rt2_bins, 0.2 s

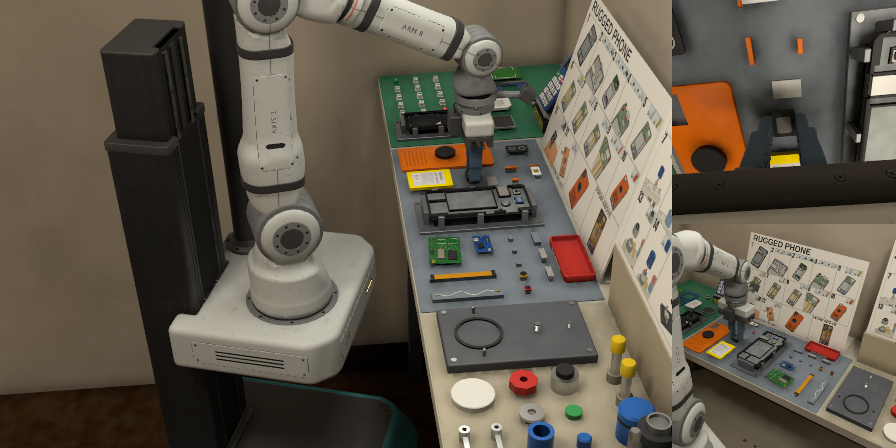R 355 173 24, 0 0 -100, 30 -96 0, 22. Camera 584 -1363 930, -25 80 -55, 96 26 -6

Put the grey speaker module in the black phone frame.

0 127 126 135 128 128 128 217
